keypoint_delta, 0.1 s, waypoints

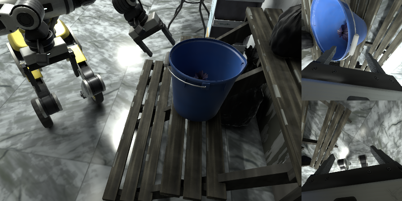R -290 430 490, 0 100 0, -82 0 -58, 110. L 35 444 686, 58 81 -1, -81 58 13, 92. Camera 942, 0 73 68, 100 0 0

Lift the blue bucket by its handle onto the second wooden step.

R500500500 L468460504494505502507495499
